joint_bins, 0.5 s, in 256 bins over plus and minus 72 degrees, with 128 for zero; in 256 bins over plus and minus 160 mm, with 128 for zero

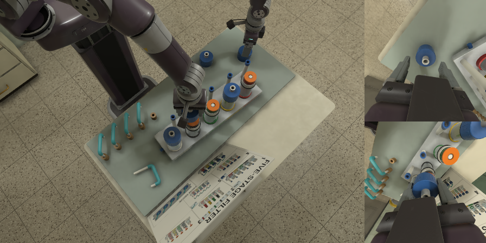R joints -24 53 24 70 0 33 -110, 488 5 1071, 0 0 -100, 71 71 0, 59. L joints 34 68 31 66 0 16 1, 394 417 931, -1 0 -100, 58 -82 0, 77. Torso joints 982. Base. Camera 716 -197 1854, -27 19 -95, 67 74 -4

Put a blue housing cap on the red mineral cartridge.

130 137 126 121 129 129 104 132 128 128 128 128 128 128 128 208 128 128 128 128
